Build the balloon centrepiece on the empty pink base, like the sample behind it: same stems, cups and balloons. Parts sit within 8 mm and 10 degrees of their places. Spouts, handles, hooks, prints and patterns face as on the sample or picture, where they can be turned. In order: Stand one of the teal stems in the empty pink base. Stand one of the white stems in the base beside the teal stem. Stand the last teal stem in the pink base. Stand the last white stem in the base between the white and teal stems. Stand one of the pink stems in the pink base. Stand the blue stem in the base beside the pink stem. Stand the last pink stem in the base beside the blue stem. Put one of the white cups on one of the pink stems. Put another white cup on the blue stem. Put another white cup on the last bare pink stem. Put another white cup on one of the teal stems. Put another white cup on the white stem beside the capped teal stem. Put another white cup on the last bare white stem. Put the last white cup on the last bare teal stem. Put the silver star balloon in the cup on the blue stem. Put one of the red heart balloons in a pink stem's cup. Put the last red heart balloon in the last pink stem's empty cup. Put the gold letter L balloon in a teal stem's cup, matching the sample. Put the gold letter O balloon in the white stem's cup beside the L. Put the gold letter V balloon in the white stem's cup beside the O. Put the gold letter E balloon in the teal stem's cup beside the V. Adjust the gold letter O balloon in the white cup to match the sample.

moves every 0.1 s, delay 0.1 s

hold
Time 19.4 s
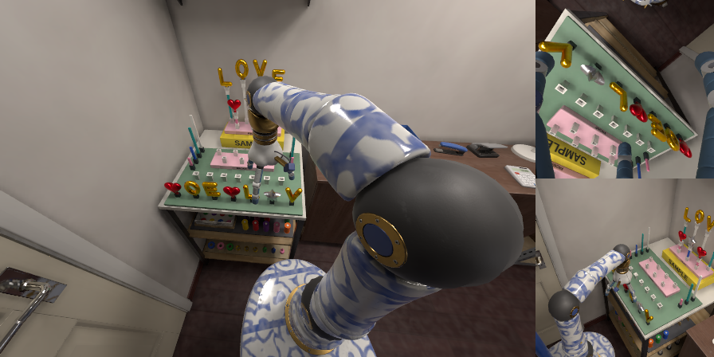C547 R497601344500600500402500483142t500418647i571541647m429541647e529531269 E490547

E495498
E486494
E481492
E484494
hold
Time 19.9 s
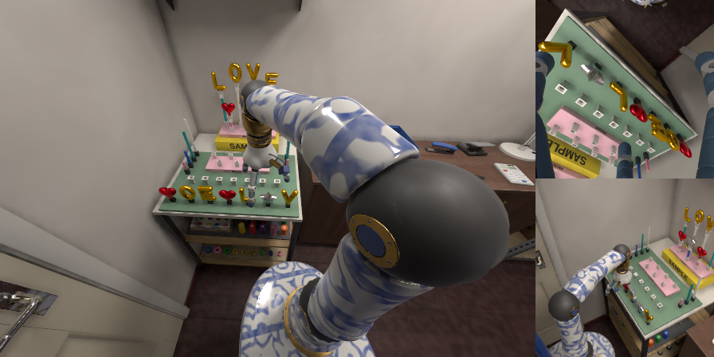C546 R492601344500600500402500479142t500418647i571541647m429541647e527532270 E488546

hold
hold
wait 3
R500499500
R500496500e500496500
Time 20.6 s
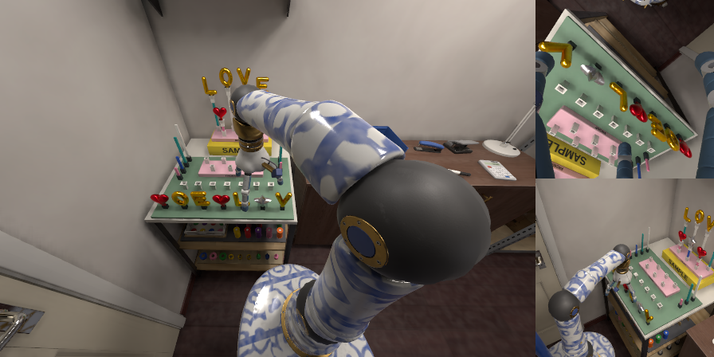C545 R488602344500600500403500475142t500418647i571541647m429541647e526532271 E486545

R500490500e500489500
R500483500e500482500
R500477500e500479500
R500473500e500479500
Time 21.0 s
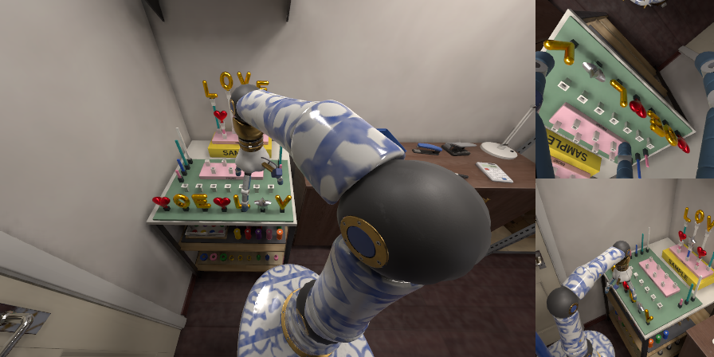C545 R488601344500600500403500475142t500418647i571541647m429541647e526533271 E486545

R500476500e500480500
R500479500e500480500
R500480500e500480500
R500480500e500480500
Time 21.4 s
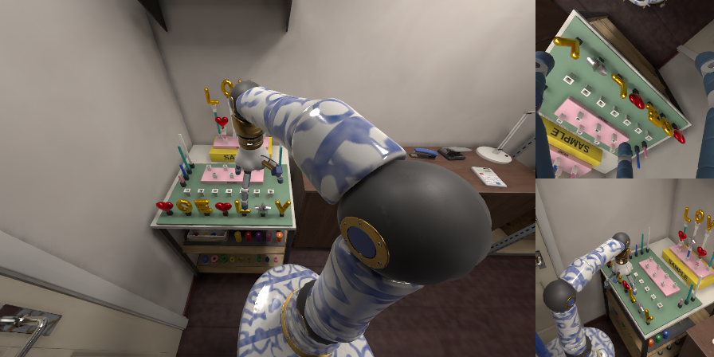C545 R488600344500600500403500475142t500418647i571541647m429541647e526532271 E486545

R500480500e500480500
R500480500e500480500
R500480500e500480500
R500480500e500480500
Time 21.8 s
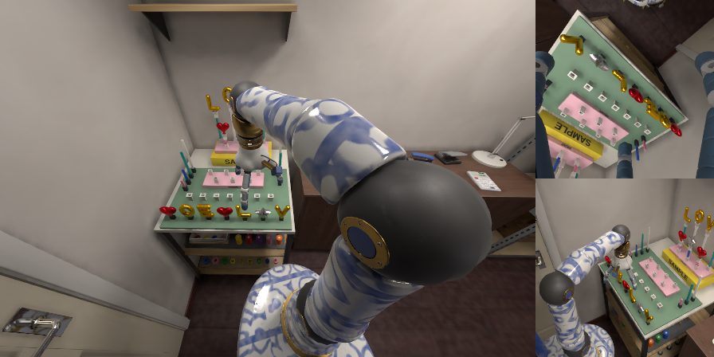C545 R488600344500600500403500475142t500418647i571541647m429541647e526533271 E486545

R500481500e500480500
R501481500e500480500
R501484500e500480500
R500490500e500484501
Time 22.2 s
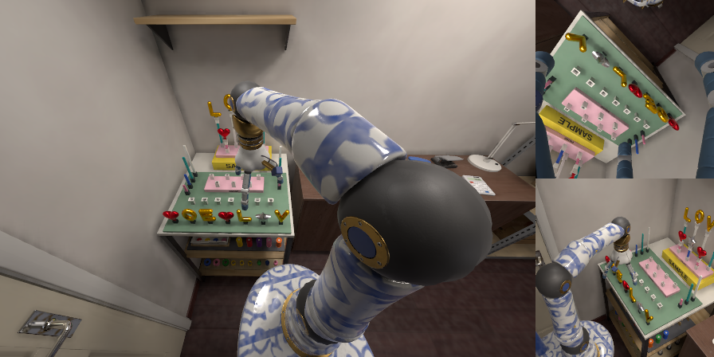C545 R488600344500600500403500475142t500418647i571541647m429541647e526533271 E486545

hold
hold
hold
hold
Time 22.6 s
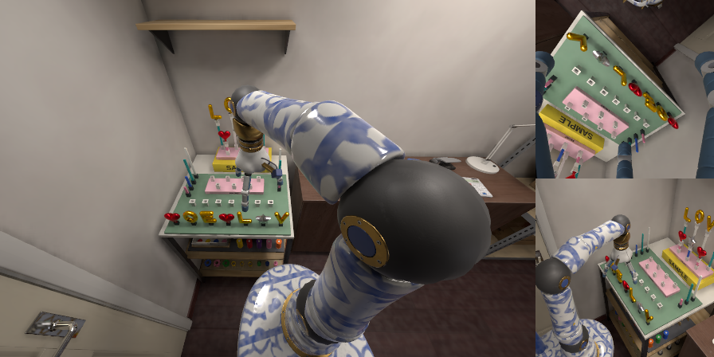C545 R488602344500600500403500475142t500418647i571541647m429541647e526532271 E486545

hold
B501502499
B504508496
B508518490
B513528485
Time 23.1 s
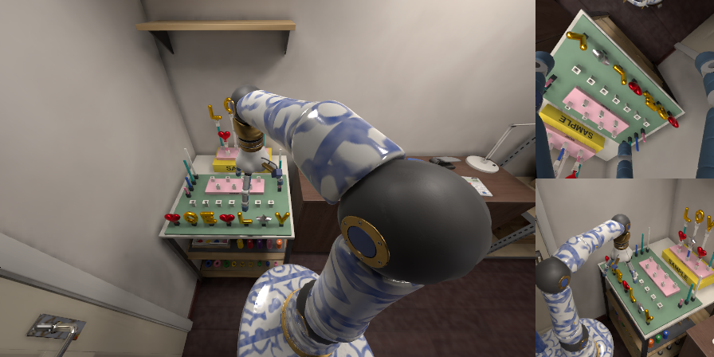C545 R488602344500600500403500475142t500418647i571541647m429541647e526532271 E486545

B518538480
B522546475
B525552472
B527556470
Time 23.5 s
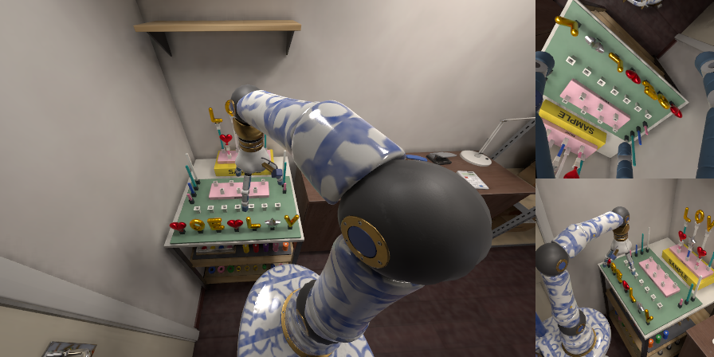C545 R488602344500600500403500475142t500418647i571541647m429541647e529532271 E486545

B528558468
B528558468
B528556469
B526553472
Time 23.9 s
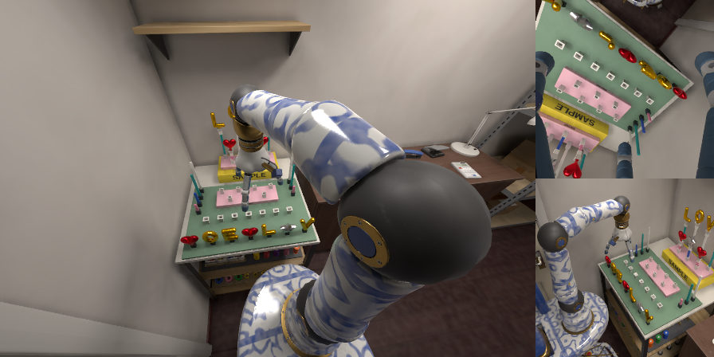C545 R488602344500600500403500475142t500418647i571541647m429541647e529532271 E486545

B523547474
B519540478
B515532483
B510522489
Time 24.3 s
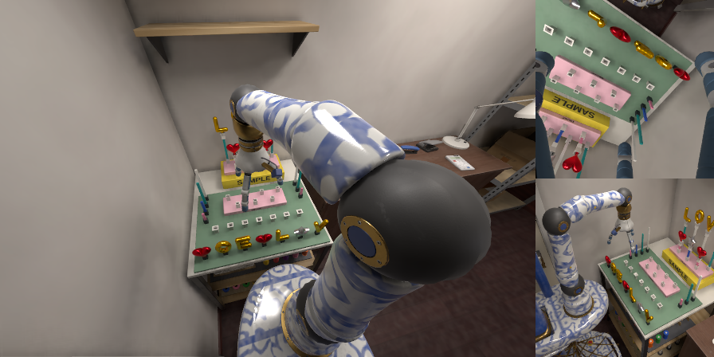C545 R488602344500600500403500475142t500418647i571541647m429541647e528532271 E486545

B505511494
hold
hold
hold
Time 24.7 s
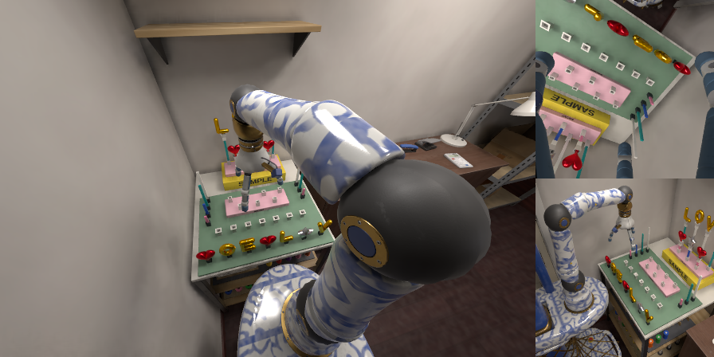C545 R488602344500600500403500475142t500418647i571541647m429541647e526532271 E486545

hold
hold
R501500501
R504503505500503500500t500506500i495497500m505497500
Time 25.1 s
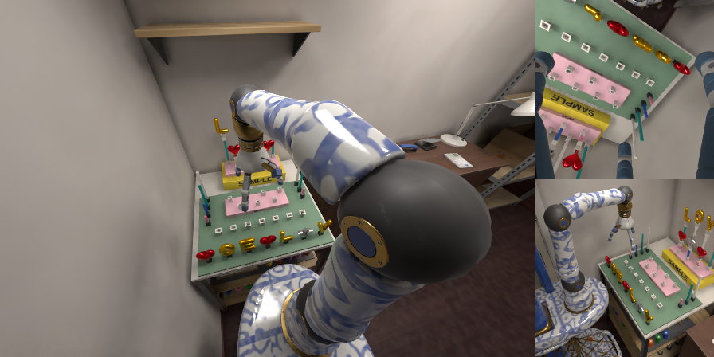C545 R488602344500600500403500475142t500418647i571541647m429541647e526532271 E486545

R508506511500507500500t500512500i490494500m510494500
R513509519500510500500t500511500i490494500m510494500
R518512525500513500500t500509499i491495499m509495499
R522516530500517500500t500506500i491495500m509495500
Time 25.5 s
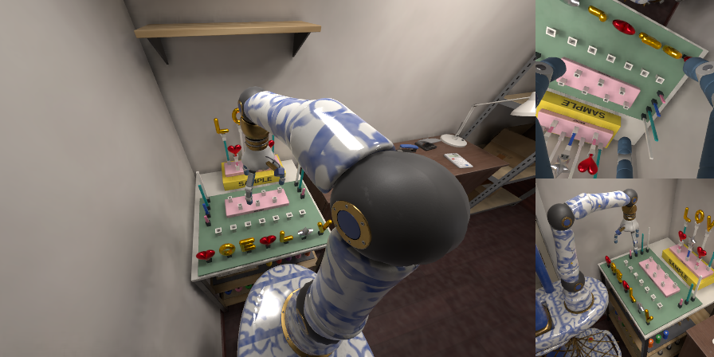C545 R491604348500600500401500484126t500429647i561535647m439535647e525532274 E486545

R523517533500518500500t500505500i490495500m510495500
R524517534501518500500t500506500i490494500m510494500
R524517533501519500500t500507500i490494500m510494500
R524517533501519500500t500508500i490494500m510494500
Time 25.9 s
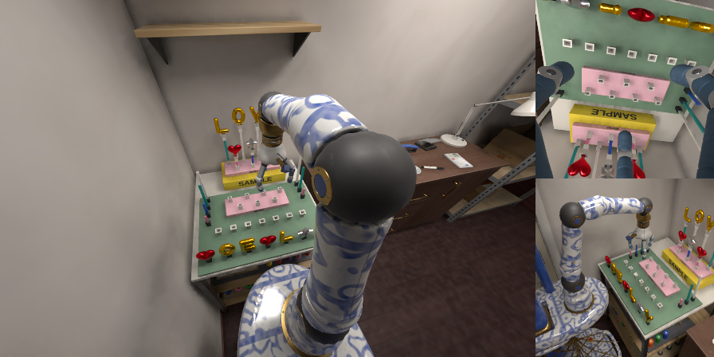C545 R503612364500600500401500514100t500438647i549528647m451528647e523534285 E486545

R524517534501519499500t500508500i490494500m510494500
R524517534500519499500t500508500i490494500m510494500
R524517533500518500500t500508500i490494500m510494500
R524518533501518500500t500508500i489494500m511494500
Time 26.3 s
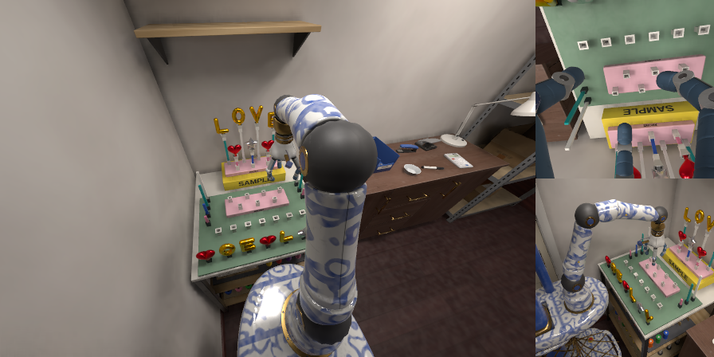C545 R512619377500600499408500538078t500447647i538522647m462522647e521538298 E486545

R524517533501518500500t500511500i489494500m511494500
R524517533501519500500t500512500i495497500m505497500
R524517534501519500500t500512500i495497500m505497500
R524517534501518500500t500512500
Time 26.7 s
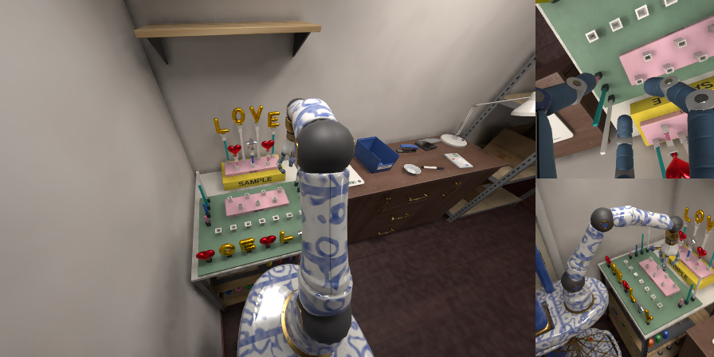C545 R524628393500600499424500565051t500461647i527515647m473515647e521544312 E486545

R524517533501518500500t500503499i493496498m507496498
R523517533501519500500t500511496i484490493m516490493
R524518533501519499500t500501500i500500499m500500499
R524519535501518499500t500507499i495497498m505497498
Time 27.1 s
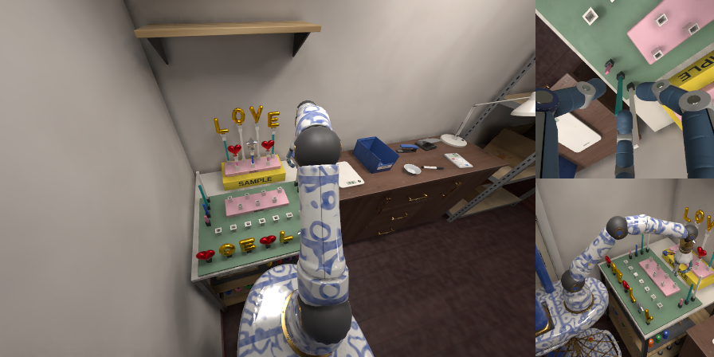C545 R534635408500600499446500584027t500472645i516509643m484509643e524555327 E486545

R525519534501517500500t500499502i509505504m491505504
R520518527501515500500
R513516519501513500500i506504502m494504502
R506511510501509500500
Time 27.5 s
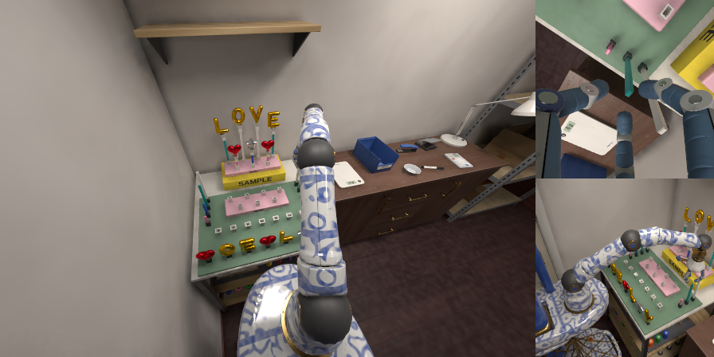C545 R543643419500600499465501594035t500473646i522512646m478512646e528571340 E486545

R503506504501506500500
R501502501
R500501500500501500500
hold
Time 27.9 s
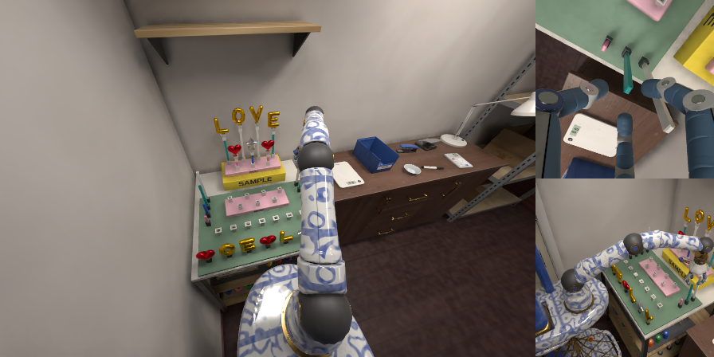C545 R545646422500600500475500597039t500472647i524514646m476514646e530575342 E486545

hold
R501507499t500503500i498499500m502499500
R501516499500501500500t500503499i497498499m503498499
R501525500t500511496i486492494m514492494
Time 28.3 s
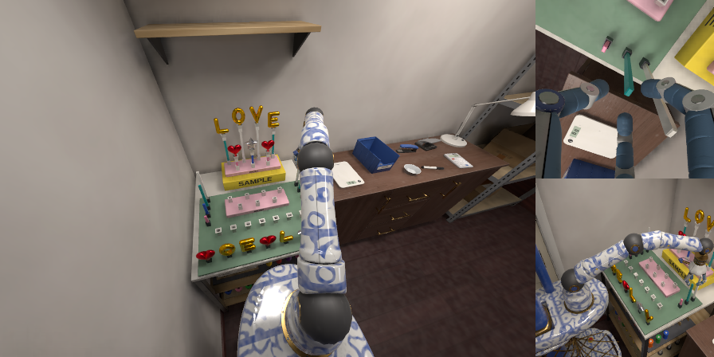C545 R545649422500600500476500597037t500474647i523514646m477514646e530576343 E486545

R500529500t500503500i497498500m503498500
R500527500t500507498i492495497m508495497
R500523500t500497502i505502503m496502503
R500517500i504502502m496502502
